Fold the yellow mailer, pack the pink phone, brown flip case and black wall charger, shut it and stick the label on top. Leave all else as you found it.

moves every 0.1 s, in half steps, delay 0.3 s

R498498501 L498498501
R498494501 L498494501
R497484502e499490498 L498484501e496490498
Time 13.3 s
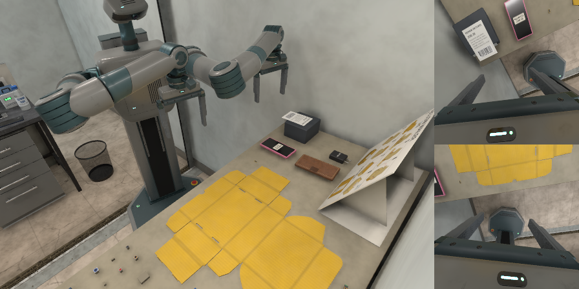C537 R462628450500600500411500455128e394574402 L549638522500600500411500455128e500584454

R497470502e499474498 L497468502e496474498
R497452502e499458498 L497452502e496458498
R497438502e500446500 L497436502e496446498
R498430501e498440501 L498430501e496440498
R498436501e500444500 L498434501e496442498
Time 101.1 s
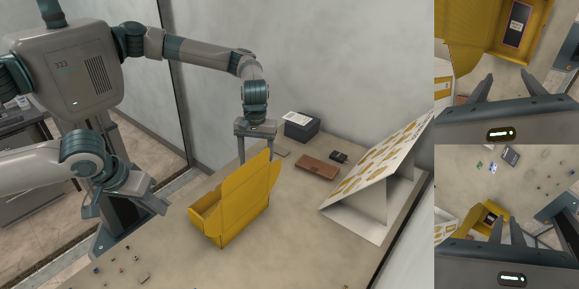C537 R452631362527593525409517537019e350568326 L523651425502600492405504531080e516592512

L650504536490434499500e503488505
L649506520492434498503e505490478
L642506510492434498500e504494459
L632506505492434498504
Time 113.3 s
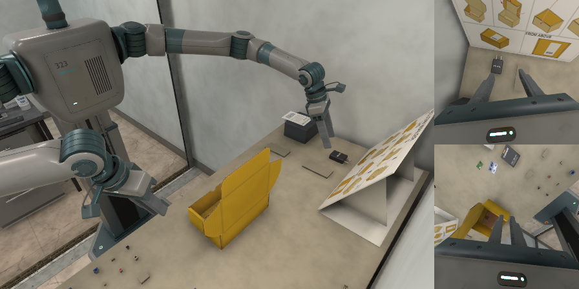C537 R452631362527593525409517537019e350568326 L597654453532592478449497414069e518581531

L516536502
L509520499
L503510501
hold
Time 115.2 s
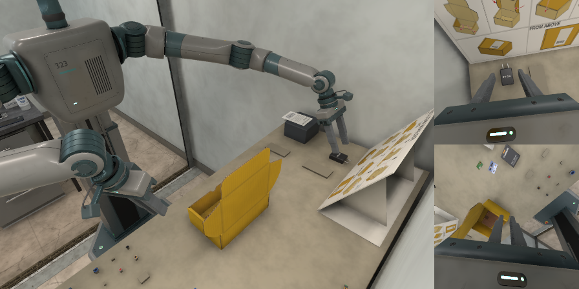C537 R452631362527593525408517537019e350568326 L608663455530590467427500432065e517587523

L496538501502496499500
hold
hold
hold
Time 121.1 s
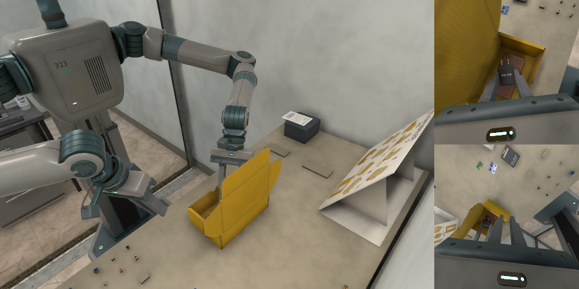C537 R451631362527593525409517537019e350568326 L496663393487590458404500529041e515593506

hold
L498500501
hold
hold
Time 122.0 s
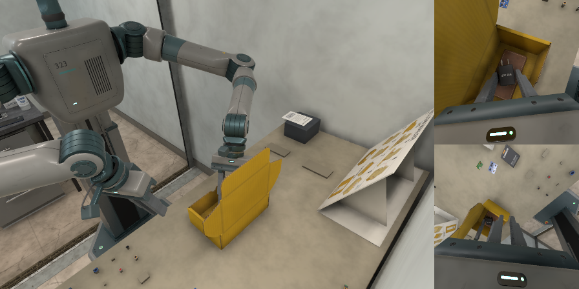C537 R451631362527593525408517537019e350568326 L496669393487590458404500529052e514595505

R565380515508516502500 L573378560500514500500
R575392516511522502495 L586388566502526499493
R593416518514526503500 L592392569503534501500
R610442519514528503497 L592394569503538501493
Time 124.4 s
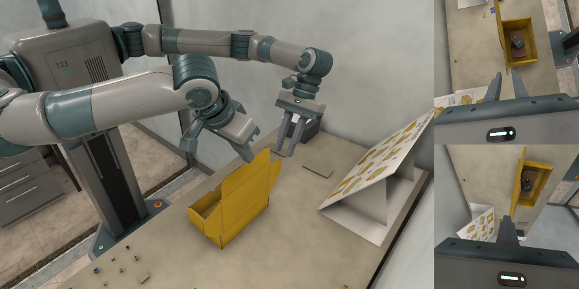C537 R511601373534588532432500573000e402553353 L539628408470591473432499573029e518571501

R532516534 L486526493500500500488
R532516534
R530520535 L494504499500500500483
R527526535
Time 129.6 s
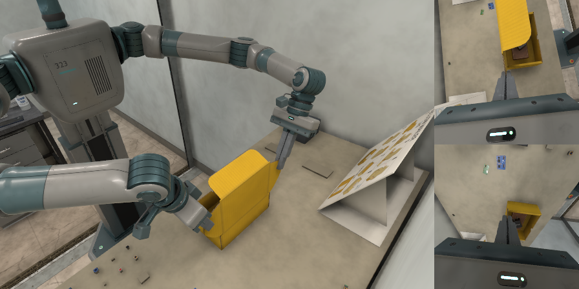C537 R482639355529591529432499573002e377571336 L536638405469591473432499573002e517578499

hold
hold
L496500501
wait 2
R493498504500516500500 L492498503500486500500
R489498509500532500500 L487498506500470500500
R488498515499546498500 L484498508500458500500
R488498518499550498500 L480498510500452500500
R488498518500552500500 L479498509500450500500e507494551
R490498518500550500500 L479498509501450502500e505492544
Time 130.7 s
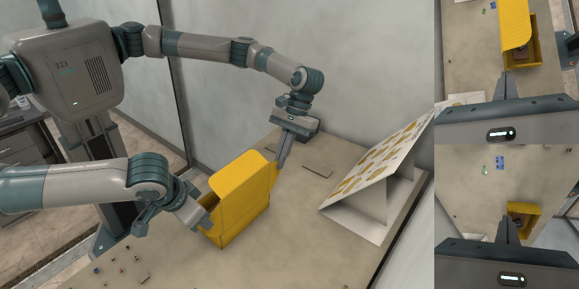C537 R482639356531591527437498577002e376570335 L535638405471591471428499569002e517578502

R490498518501550502500 L478498507501450502500e503494538
R493498519500550500500 L477498505501450502500
R494498520500552500500 L477498505501448502500
R494498520500552500500 L474498505501448502500
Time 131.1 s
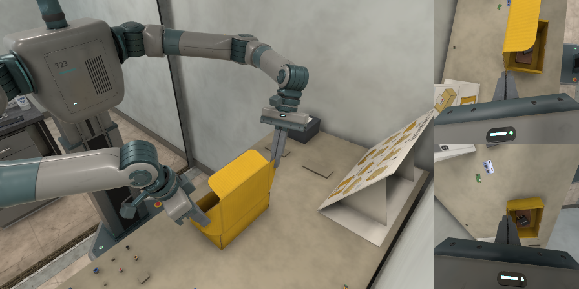C537 R480639358537591517460499592002e371567333 L533638407480591464412500547002e519577511

R497498521501552502500e523484509 L476498504503450501500
R499498520501550502500 L475498502503450501500
R499498520501550502500 L476498499501450502500
R500498522500550500500 L476498499500450500500
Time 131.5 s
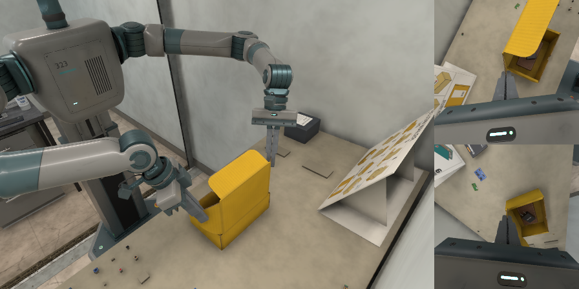C537 R479639361540591506487500599002e371565333 L530638408491591460402500521002e519577518

R501498521500550500500 L476500499501450502500
R504498521500550500500 L476498496501450502500
R506498520501550502500 L476498496501450502500e500498474
R506498520501550502500 L477498494501450502500e500496467
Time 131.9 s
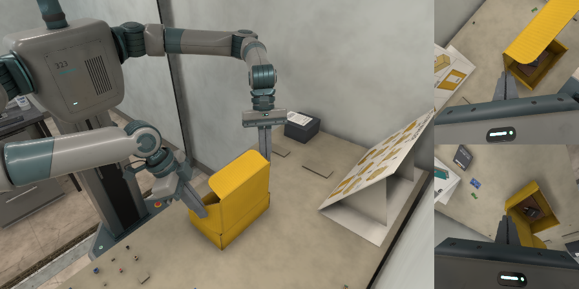C537 R480638364540591495515499599002e375563334 L527638408503591460400500493002e519576520

R508498519501550502500 L478500493501452502500
R508498519500550500500 L477500491500452500500
R509498518501550502500 L479500490501452502500
R509498518501550502500e558502538 L478500488501450502500
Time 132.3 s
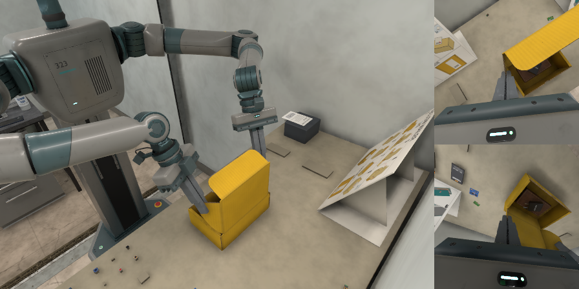C537 R481638367537592484542500591002e382562338 L524638407514592462406500465002e519576518

R511498517501550502500e557502539 L480500487501450502500
R510500515499548498500e554504539 L480500487499452498500
R500506519489534490500e539508527 L479506497490468492500
R490512521481518481500e521510515 L478514510479484483500
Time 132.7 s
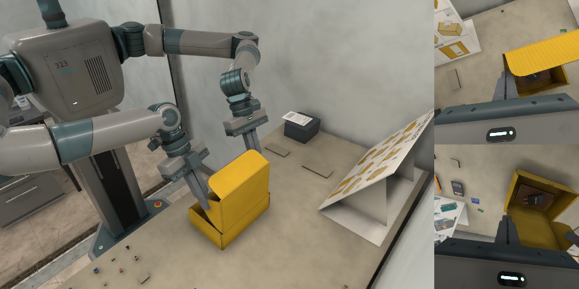C537 R482638370531592474565500576002e390562343 L521638406524592467419500441002e519576511

R479518523471504474500 L476518518472498475500
R476520525467498471500 L475522524470502472500
R475524524467496471500 L476526523469504470500
R476526523467496471500 L478528521469504470500
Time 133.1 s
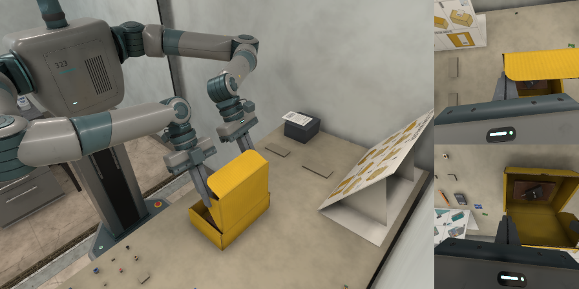C537 R483639372528589464580499560002e397562348 L519639405534589469433500425002e518579507

R478528521465496472500 L478530521468504469500e486560552
R480530520465496472500 L478530521469504470500
R480532520465496472500e531552532 L478532521469504470500
R482530516466496474500e537540538 L480532518471504471500
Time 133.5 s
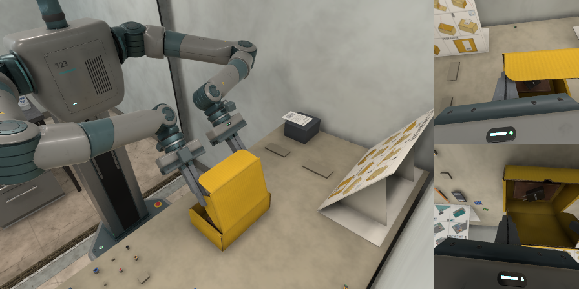C537 R480643376542575449579497561002e398567349 L516643408548575454432498427002e517587517

R484524513475496480500e531526532 L483524514479504478500
Re518516520
R495504503
hold
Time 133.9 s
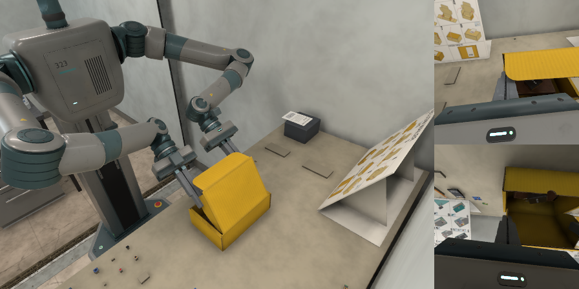C537 R477648378554556437577497563002e403574354 L513647411558556441431497428002e514598524

hold
hold
R498500501500500500518
hold
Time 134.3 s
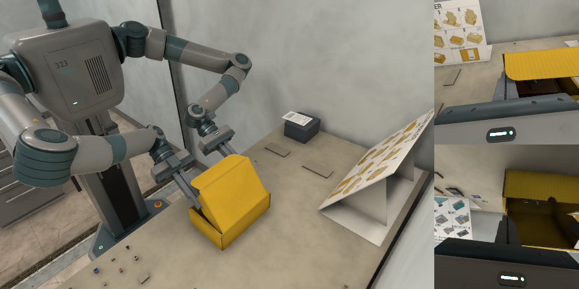C537 R476649379557549434576497564002e405576356 L512649412561549438430497429002e513601526

hold
R497498499
hold
hold
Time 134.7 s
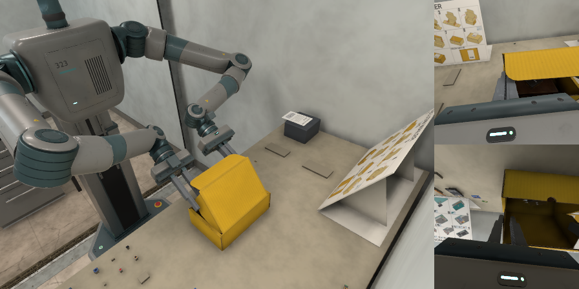C537 R476649379557549434576497564020e405576356 L512649412561549438430497429002e513602526

R494498502
R475496516e515480512
R453494531e522474519
R436492544e527472523
R429490544e528468525
R430478524e515464512
R435462499501498504500
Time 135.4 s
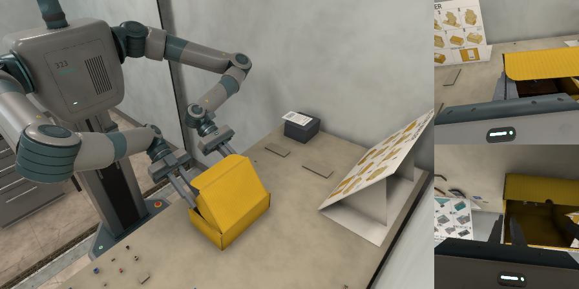C537 R473649382558549435576496565020e407575357 L512649412561549438430497429002e513602526

R446446480501484516500
R458432475504466528505
R475422480506450539500e409336430
R493414490508440545507
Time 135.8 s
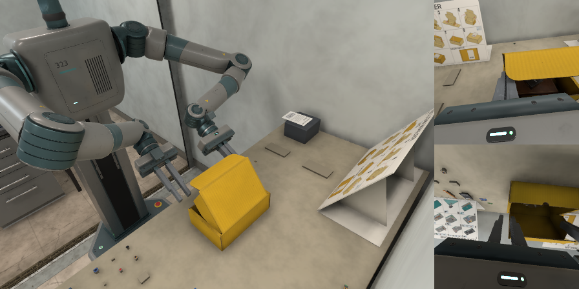C537 R462646386558550435576497565020e409569360 L512649412561549438430497429002e513601526

R517416501508436549500
R538424511508434549506
R561442520509434551500e439356513
R574458526510436548507e475378538
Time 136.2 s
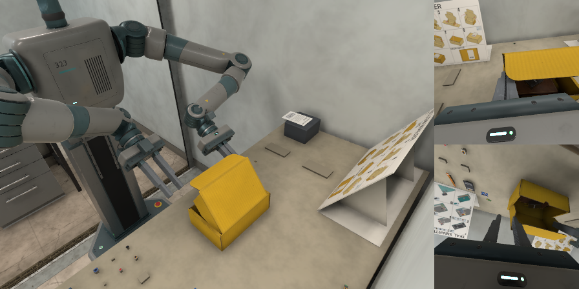C537 R459634383561563452556509582032e398548350 L512649412561549438430497429002e512601526

R578472528510440544500
R573478528509444539500
R567484526510448537506
R565486522509450535500e537504528
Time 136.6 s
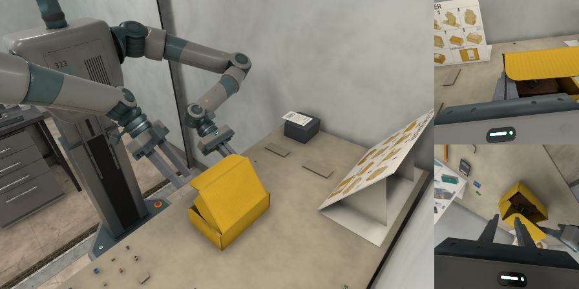C537 R468627385552581475521517596045e387524350 L512649412561549438430497429002e513601526

R562488522507452533500e539554501
R560492523509450535507e548590490
R556502523508444542500e566606502
R551514524509438547505
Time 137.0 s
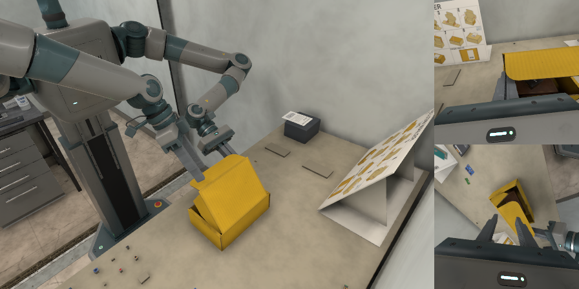C537 R479624388539592491490514599051e391515358 L512649412561549438430497429002e513601526

R539530523510434548500
R522540519511436546500
R508544512510442541500
R498540508506456532500
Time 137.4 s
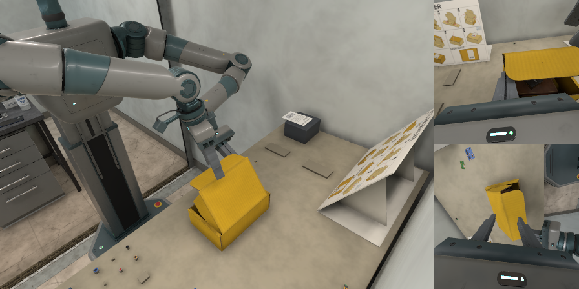C537 R489625391517598503460504591063e400528358 L512649412561549438430497429002e513601526

R495534503
R493526504501488509492
R489520505
R488514508 L497500499501500502518
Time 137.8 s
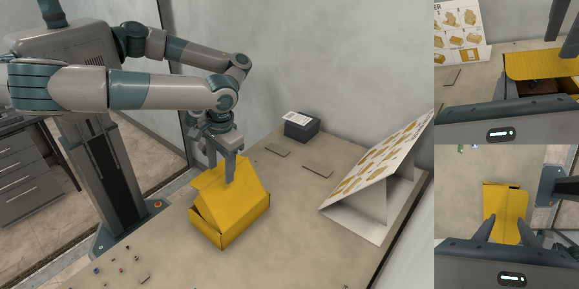C537 R491631393495599510437489577063e413544367 L512649412561549438430497429002e513601526

hold
hold
hold
L493496514
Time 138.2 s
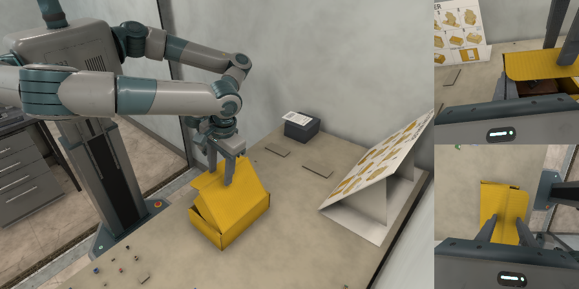C537 R490635394490599510433486573055e416547369 L512649412561549438430497429016e513602526

L478494536
L464494559
L456492572e494502549
R496502501494500494500 L474488581496498501500e493492569
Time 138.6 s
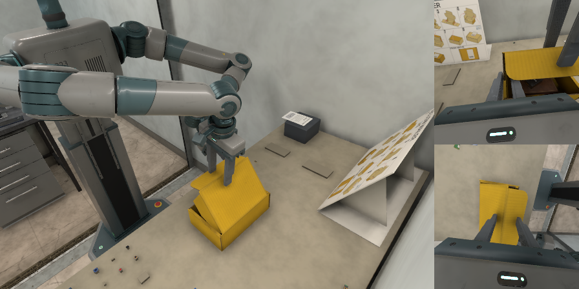C537 R490635395491599510433486573055e416547369 L512649413560550438430497429020e513601526

R494508502483500485500 L513482589488492503500e491474596
R492516503474500474497 L548478600477484508503e483466631
R492522505468500469500 L569478613463476512500e472460647
R493526507464500466497 L574480624453470516500
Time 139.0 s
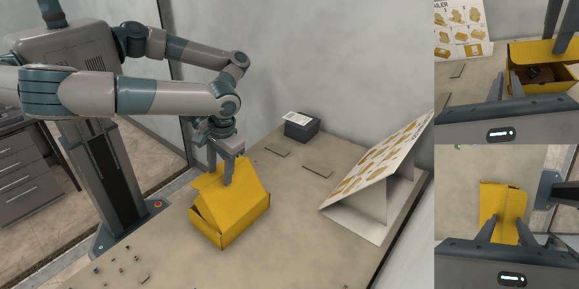C537 R490636395492599509433488573055e415547369 L507648424561549438430496429020e512602534

R492530505461500466500 L570486636447466518500
R493532504461500466496 L566492645444464520500
R495536503463498465500 L561496652444464520500
R494538502464498466496e524494537 L559498653444464520500
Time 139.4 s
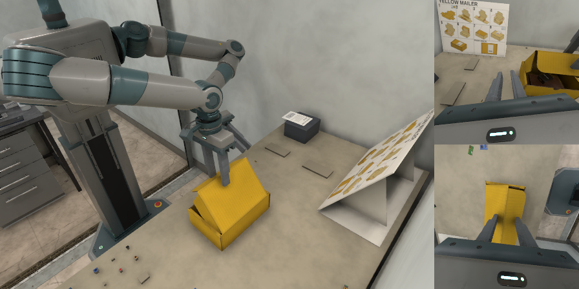C537 R490639395508599491433512574050e413539368 L517645442566541437441477423023e508596555

R492540503465498468500e526526526 L557498654444464520500
R494532502473500473500e523542514 L547500627453470516500
R496522501 L529498581469480511500
R499510498 L511498538e485490521
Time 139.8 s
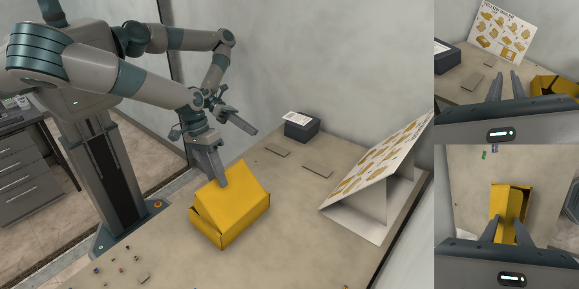C537 R489644396527592471438540568043e415533374 L527645466574530440460448425023e499589577

Le489506512
hold
Le489512509
L498498501
